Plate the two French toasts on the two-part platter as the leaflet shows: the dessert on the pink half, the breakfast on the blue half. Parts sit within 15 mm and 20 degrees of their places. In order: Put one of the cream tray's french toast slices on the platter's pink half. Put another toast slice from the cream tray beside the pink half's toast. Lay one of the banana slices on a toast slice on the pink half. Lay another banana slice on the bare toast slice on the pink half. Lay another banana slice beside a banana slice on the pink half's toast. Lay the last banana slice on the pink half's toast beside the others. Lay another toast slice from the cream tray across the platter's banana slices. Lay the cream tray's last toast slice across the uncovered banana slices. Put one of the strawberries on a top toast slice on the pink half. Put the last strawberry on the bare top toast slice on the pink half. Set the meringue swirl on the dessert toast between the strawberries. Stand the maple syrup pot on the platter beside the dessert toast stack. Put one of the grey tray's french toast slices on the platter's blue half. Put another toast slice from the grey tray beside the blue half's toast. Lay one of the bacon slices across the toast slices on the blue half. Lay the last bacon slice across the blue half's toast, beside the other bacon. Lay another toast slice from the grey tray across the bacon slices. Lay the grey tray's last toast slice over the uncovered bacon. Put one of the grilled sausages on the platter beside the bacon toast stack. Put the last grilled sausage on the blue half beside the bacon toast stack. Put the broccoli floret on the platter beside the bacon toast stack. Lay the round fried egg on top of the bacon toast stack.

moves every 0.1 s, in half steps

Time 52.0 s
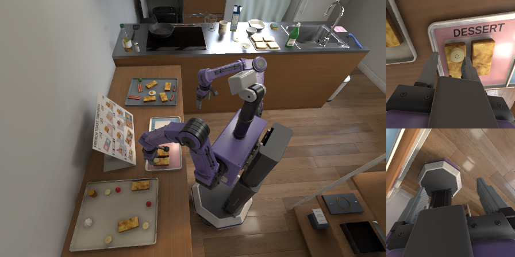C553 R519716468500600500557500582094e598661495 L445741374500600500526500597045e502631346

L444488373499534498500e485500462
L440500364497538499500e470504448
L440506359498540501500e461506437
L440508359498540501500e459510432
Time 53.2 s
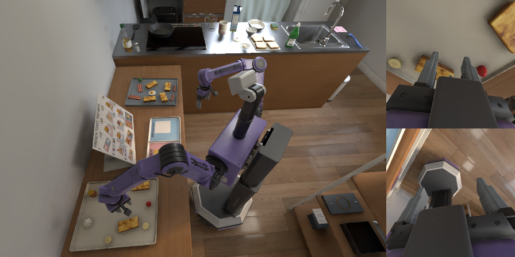C553 R519716468500600500557500582094e598661495 L415742308501600501579499561045e482640325

L437506358497540502500e439552454
L439510362498540501500e446558434
L448528378498534501500
L458546399498528501500
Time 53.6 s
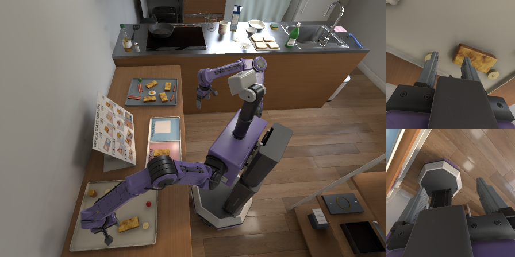C553 R519716468500600500557500582094e598661495 L406744286501600500590499543045e473648315

L469552426498520501500
L477546448498514501500
L486532471
hold
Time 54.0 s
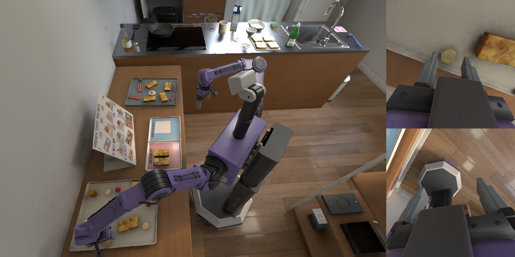C553 R519716468500600500557500582094e598661495 L402751276501600500594499534045e468657308

hold
hold
hold
L499502498
L499506498501500502500
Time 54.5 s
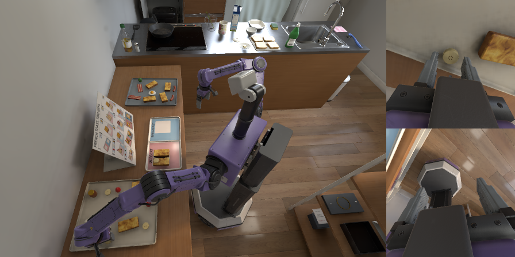C553 R519716468500600500557500582094e598661495 L401752275500600500594500534045e467658308

L499510498501502502497
L499512498
L499514498500500500497
L500514500498500501500
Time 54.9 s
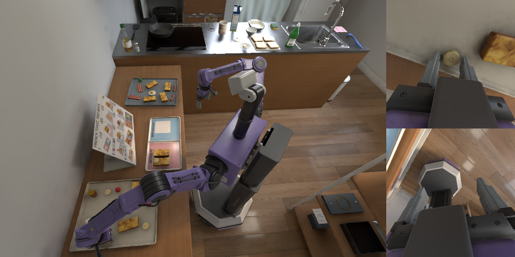C553 R519716468500600500557500582094e598661495 L401754275500600500594500533039e467658307

L500514500498500501497
L500512500
L500510500
hold
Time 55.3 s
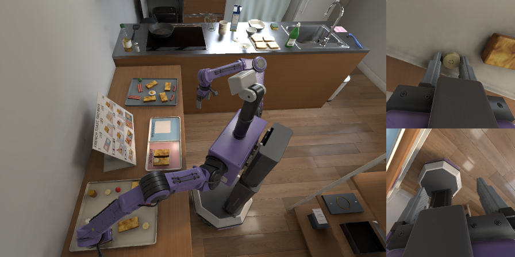C553 R519716468500600500557500582094e598661495 L401756275499600499594501533036e467659307

hold
hold
L502500499500500500497
hold
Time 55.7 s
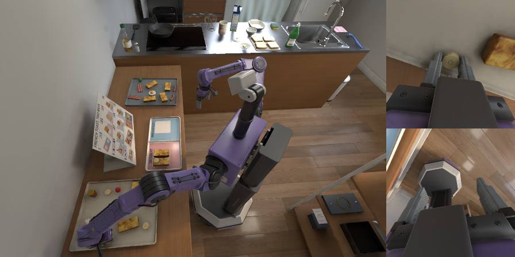C553 R519716468500600500557500582094e598661495 L401757275499600499594501533033e466659307

L500500500500500500497
hold
hold
hold
hold
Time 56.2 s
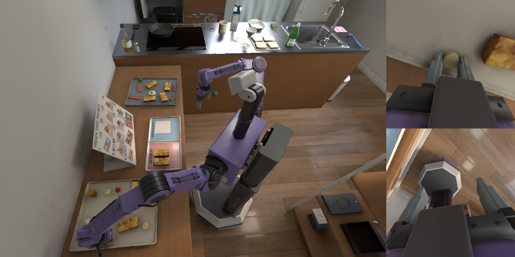C553 R519716468500600500557500582094e598661495 L401757275499600499594501533031e466659307

L500500500500500500497
L500500500500500500496
L500500500500500500509
L500500500500500500497
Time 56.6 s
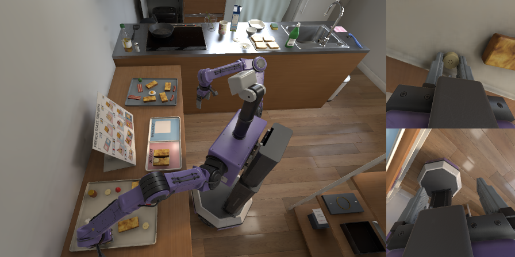C553 R519716468500600500557500582094e598661495 L401757275499600499594501533029e466659307

L502500499500500500509
hold
L500500500500500500497
L500500500500500500509
hold
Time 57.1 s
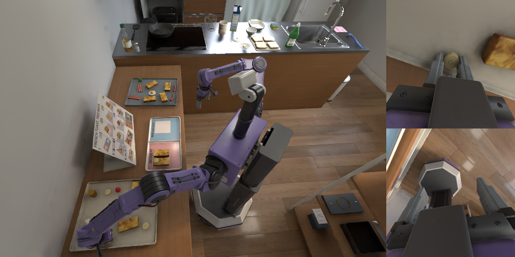C553 R519716468500600500557500582094e598661495 L401757275499600499594501533028e466659307

hold
L501482502502500499500
L501464502
L503438510
L508424523500498500500
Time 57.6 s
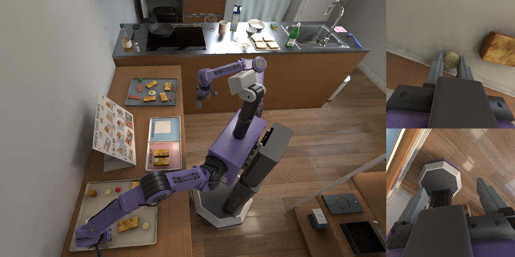C553 R519716468500600500557500582094e598661495 L401752275500600500594500533028e468657307

L524430558500496500500
L536446595500494500500
L547468623501492497500
L552484636501492497500
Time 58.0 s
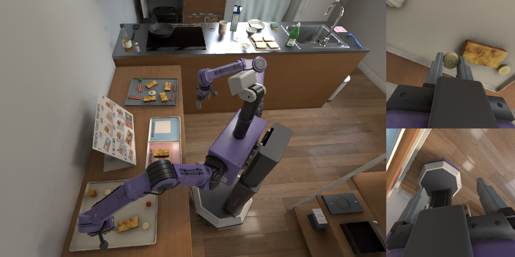C553 R519716468500600500557500582094e598661495 L406742287499600500593501536028e474647316

L555494641501492497500e542450585
L555498641502492499500e543456586
L555498644502492499500
L555498644502492499500
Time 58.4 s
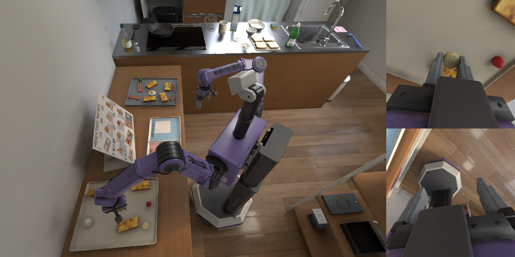C553 R519716468500600500557500582094e598661495 L414741310499600500592501540028e481639329

L555498644502492499500
L556500643502490499500
L556500643502490499500
L556500643502492499500
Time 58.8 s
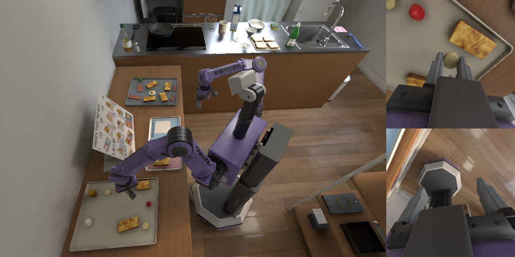C553 R519716468500600500557500582094e598661495 L423741333499600500589501545028e490635342

L555498644502492499500e552494574
L555498644502492499500
L555498644502492499500
L555500644502492499500
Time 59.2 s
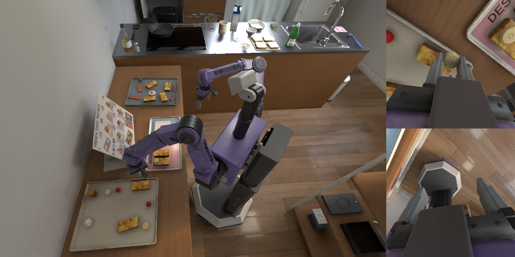C553 R519716468500600500557500582094e598661495 L432741356499600500587501549028e499634354

L555500644502492499500
L555500641502492499500
L550500632502492499500e529506530
L545500619502492499500e513502511
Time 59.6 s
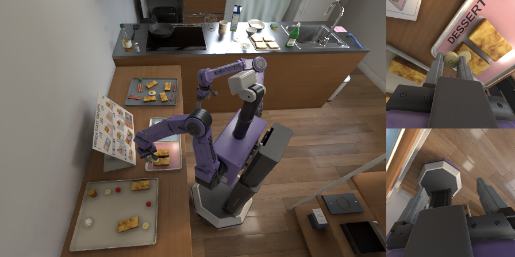C553 R519716468500600500557500582094e598661495 L440741379499600499585501553028e506636363

L537498596e500498496
L528498574503496498500e492498491
L517498546e492498491
Le494498494
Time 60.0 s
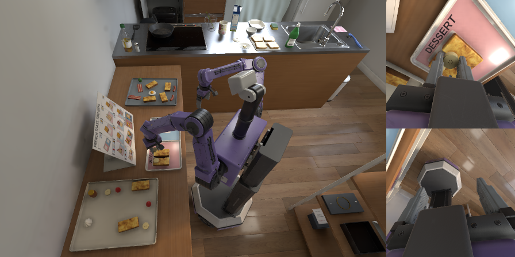C553 R519716468500600500557500582094e598661495 L445740392500600500583500555028e506635362

L503500510
hold
hold
hold
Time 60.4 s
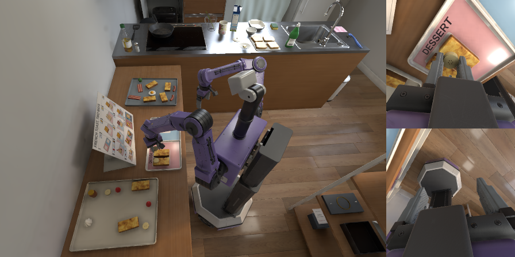C553 R519716468500600500557500582094e598661495 L446740393500600501583500555028e506635362

L499516498498500501500e485502497
L499532498e472506495
L501544497e468508500
L502544499e472512507
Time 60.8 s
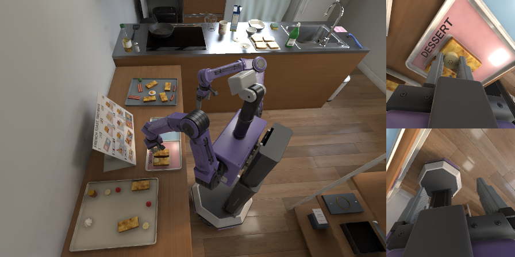C553 R519716468500600500557500582094e598661495 L446745393500600500583500555028e502636362

L502538499e478510510
L501530502500498500500e483510510
L500520500
L500514500
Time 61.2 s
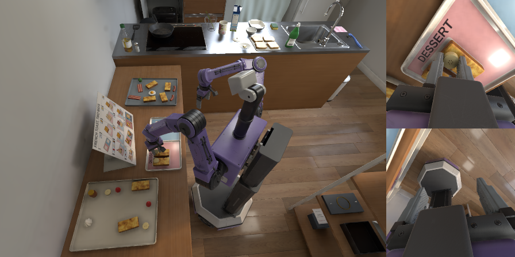C553 R519716468500600500557500582094e598661495 L446750393500600500583500556028e499637363

L500508500500500500500
hold
hold
hold
L499500498500500500512
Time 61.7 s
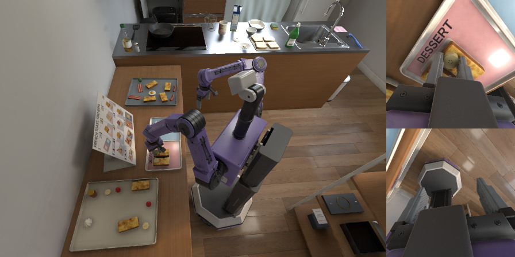C553 R519716468500600500557500582094e598661495 L446751393500600500583500556028e499638363

hold
hold
hold
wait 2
L500484500
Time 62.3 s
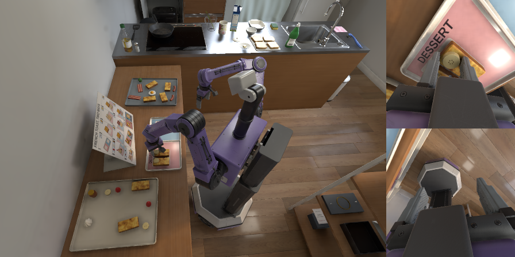C553 R519716468500600500557500582094e598661495 L446751393500600500583500556040e499638363

L501466497
L499446487500496500500
L496440468500490500505
L487448434500480500500
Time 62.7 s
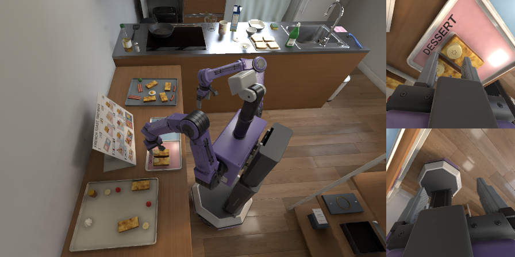C553 R519716468500600500557500582094e598661495 L445743390499600500581500558045e502635360

L480466401499470498500
L476484378499464498500
L477496368499460498500
L482504363500460500500e500490463
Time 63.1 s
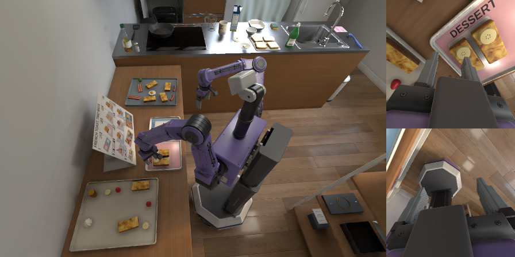C553 R519716468500600500557500582094e598661495 L441740371500600500568500573045e504632352

L484506364500460500500
L488506362500460500500
L492506362498458501500e494498478
L494506361498458501500e493502504
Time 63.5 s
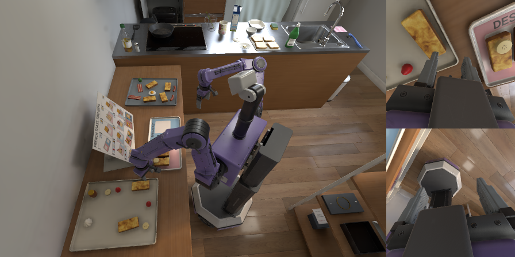C553 R519716468500600500557500582094e598661495 L439741348500600501550499587045e503631346

L498506360497458499500e487508526
L501506361497458499500e477514536
L503506360498460501500e464520537
L506504361498460501500e455520526
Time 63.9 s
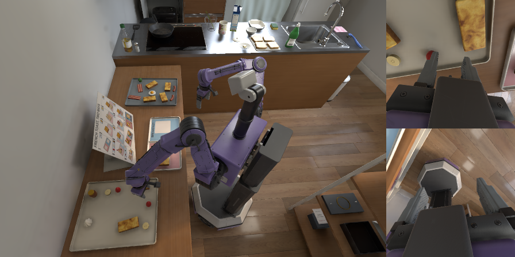C553 R519716468500600500557500582094e598661495 L440742326501600501528499596045e500633349

L507504360498460501500e448522514
L512504360498458501500e446518490
L516506364496460500500
L517518377496464500500
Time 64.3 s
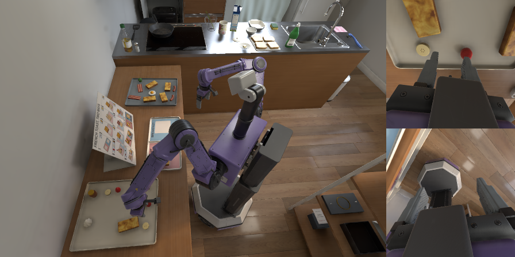C553 R519716468500600500557500582094e598661495 L442743304500600501506499600045e491636348

L517530396497470499500
L511538422498478501500
L509538447498484501500
L504526470
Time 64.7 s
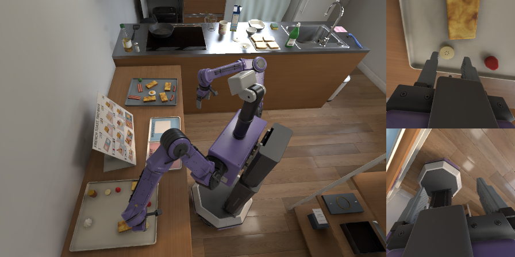C553 R519716468500600500557500582094e598661495 L444749292500600501494499600045e485638340

L503514485
hold
hold
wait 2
L500504500
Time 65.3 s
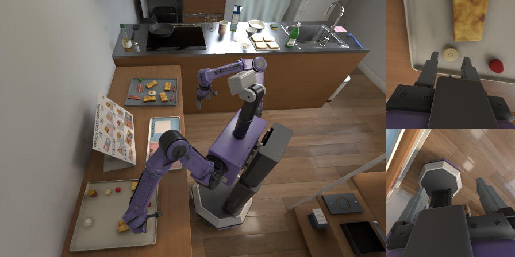C553 R519716468500600500557500582094e598661495 L444750291500600500493500600045e483638339

L500508500
L499512498499498498500
L499514498
L497514499
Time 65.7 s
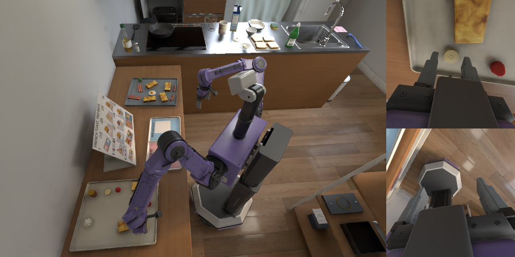C553 R519716468500600500557500582094e598661495 L444752290501600500492500600045e482639338

L500514500498500501497
L500514500498500501496
L500514500
L500514500500500500497
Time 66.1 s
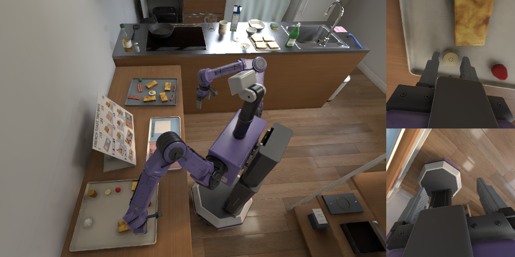C553 R519716468500600500557500582094e598661495 L444754290500600499492501600038e481640337

L500516500
L500516500
L500514500
hold
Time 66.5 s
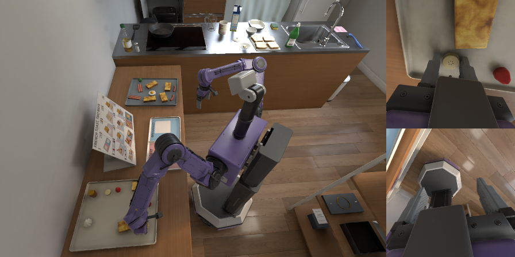C553 R519716468500600500557500582094e598661495 L443756290500600499492501600038e479640336

hold
hold
L500500500500500500497
hold
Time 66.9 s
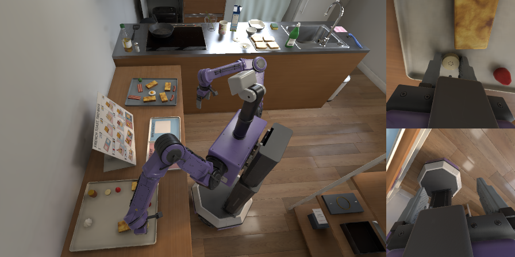C553 R519716468500600500557500582094e598661495 L443757290500600499492501600035e479641336

L500500500500500500497
hold
L500500500500500500497
hold
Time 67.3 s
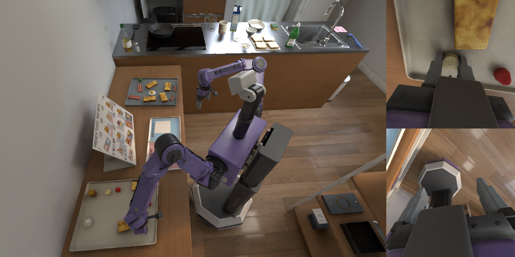C553 R519716468500600500557500582094e598661495 L443757290500600499492501600031e479641336

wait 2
R500496500 L500496500
R500484500e500484500 L500484500e499486503
R500468500e500468500 L500468500e499468503
R500448500e500452500 L502450499500500500497e500452504
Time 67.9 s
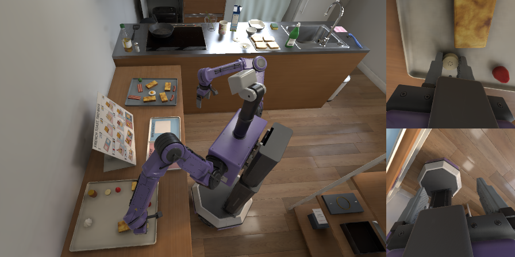C553 R519713468500600500557500582094e598659495 L443754290500600499492501600030e479639336

R500438500e501444497 L502438499500500500496e505444504
R500438500e501442497 L502438499500500500509e505444504
R500442500e501444497 L500440500500500500497e504444502
R500448500e500446500 L500446500e500446500
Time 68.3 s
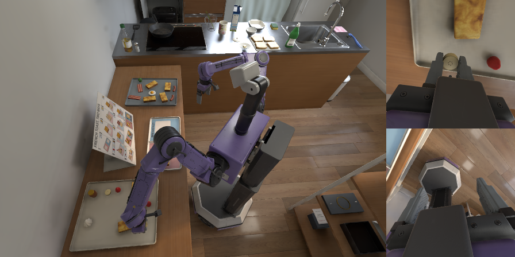C553 R519703468500600500557500582094e598650495 L444745290500600499492501600029e480630337

R500446500e500446500 L500446500e500446500
R500448500e500446500 L500448500500500500496e497446499
R500450500e501448502 L500450500500500500509e496446498
R500460500e500452504 L500460500500500500497e493452495
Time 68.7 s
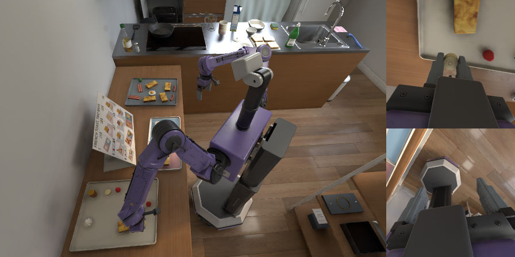C553 R519695468500600500557500582094e598641495 L444736290500600499492501600027e480621337

R500476500 L500476500500500500496e493468495
L501488502500500500509
L500496500500500500497
hold
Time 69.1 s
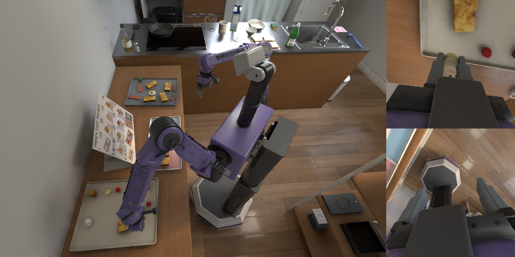C553 R519692468500600500557500582094e598637495 L444733290500600499492501600026e479617336

L500498500500500500509
hold
hold
R500498500
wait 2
L494502522501500502509
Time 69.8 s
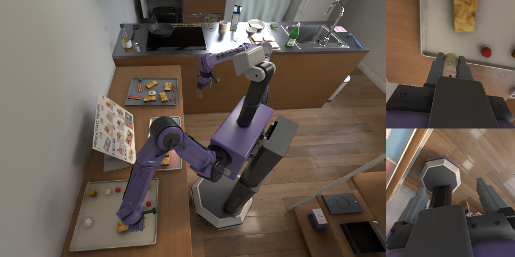C553 R519692468500600500557500582094e598637495 L444733290500600499492501600027e479617336

L487504546
L478506582
L471506611
L471508630502502499500
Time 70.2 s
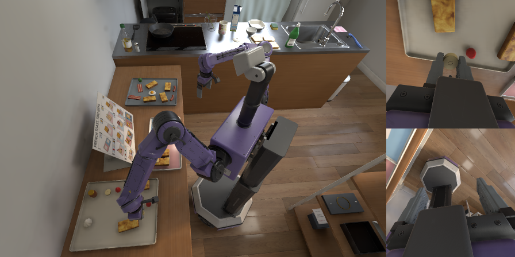C553 R519692468500600500557500582094e598637495 L440734304500600499492501600027e480617342

L472510636
L476510638e520510579
L481510640e524512578
L491510641e530512577
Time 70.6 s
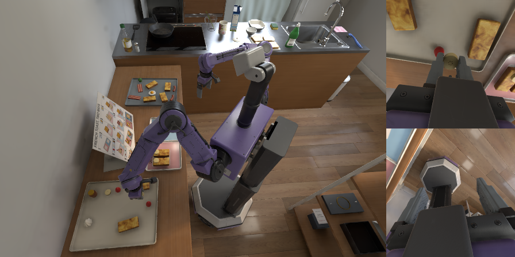C553 R519692468500600500557500582094e598637495 L436736326500600499493501600027e483618355

L499510643e536510571
L513512643e542508570
L525512640e547502554
L540512634e549492529
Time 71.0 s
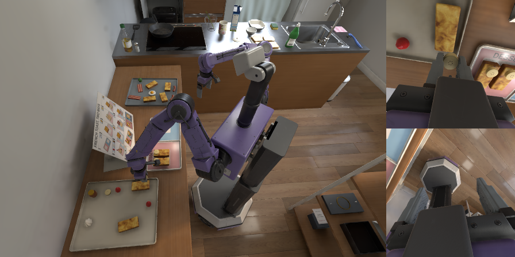C553 R519692468500600500557500582094e598637495 L438738349500600499492501600027e489620367

L554510630503502501500e549482509
L568510622e548476495
L579508614e544476489
L583508600e540478486
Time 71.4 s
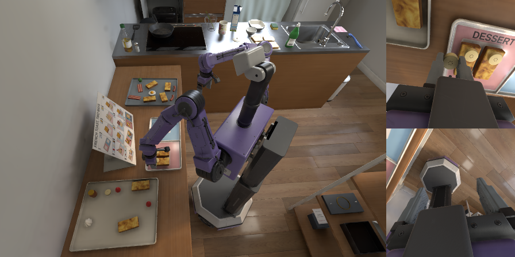C553 R519692468500600500557500582094e598637495 L449740369499600500493500600027e497617369

L581506585e535480485
L569504564e525484483
L554502545e516488484
L533500525e509492488
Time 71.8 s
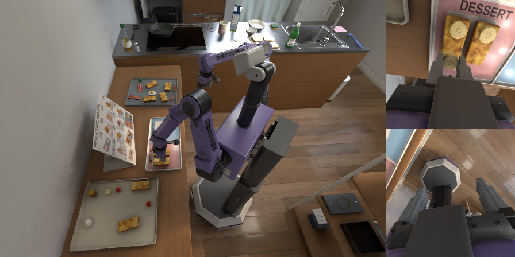C553 R519692468500600500557500582094e598637495 L460740379499600500493500600027e503614367

L517500513e502496492
Le500498496
hold
hold
hold
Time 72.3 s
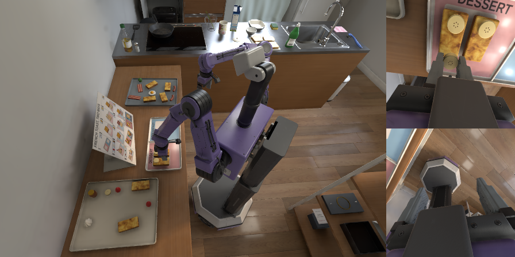C553 R519692468500600500557500582094e598637495 L461740380500600501493499600027e503614366

L499516498
L499532498497500499500
L499544498
L500544500
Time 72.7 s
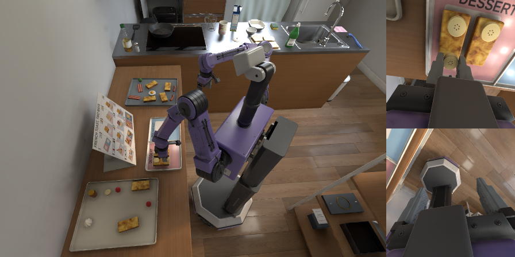C553 R519692468500600500557500582094e598637495 L461745380500600499493501600027e500616368

L500538500
L502530499
L502520499
L500512500
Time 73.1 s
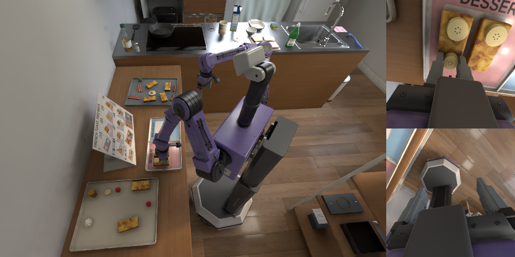C553 R519692468500600500557500582094e598637495 L461750380500600499493501600027e495619370

hold
hold
L500502500
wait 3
L500500500500500500513
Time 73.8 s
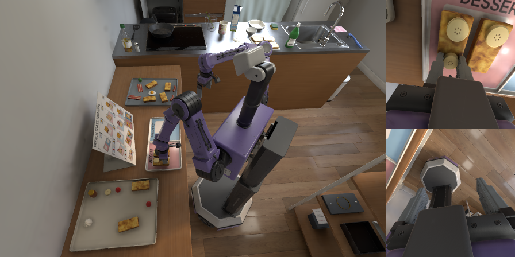C553 R519692468500600500557500582094e598637495 L461751380500600499493501600027e494619370

hold
hold
hold
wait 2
L500484500
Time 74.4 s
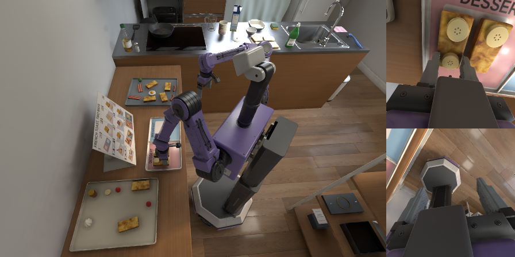C553 R519692468500600500557500582094e598637495 L461751380500600499493501600040e494619370

L497468499503500501500
L489448493
L475440480502500499505
L447450459
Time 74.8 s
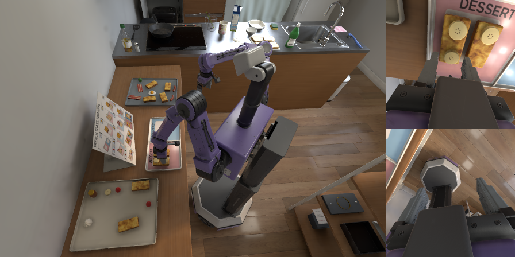C553 R519692468500600500557500582094e598637495 L459743378500600501493499600045e498616366

L421466442
L404486426
L397498416
L395504410
